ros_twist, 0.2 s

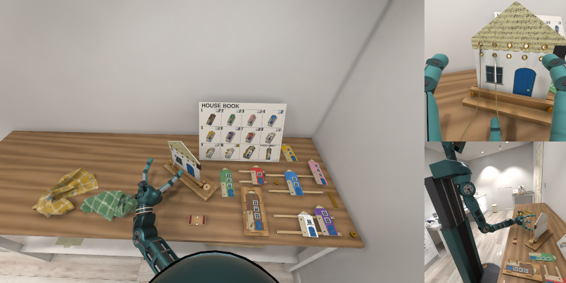R 531 205 119, 92 -38 -1, -34 -80 -50, 148, tips 0 -84 153, 72 42 152, -73 42 153. Base. Camera 110 2 755, 69 2 -72, 2 -100 0

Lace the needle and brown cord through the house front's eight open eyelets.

twist: {linear: {x: 0.015, y: -0.007, z: -0.010}, angular: {x: 0.00, y: 0.00, z: 0.00}}
gripper: {position: 0.131}
thumb: {thumb_x: 0.000, thumb_y: 0.049, thumb_z: -0.001}
index: {index_x: -0.040, index_y: -0.024, index_z: 0.000}
middle: {middle_x: 0.041, middle_y: -0.023, middle_z: 0.000}
cmd_vel: {linear: {x: 0.000, y: 0.000}, angular: {z: 0.00}}
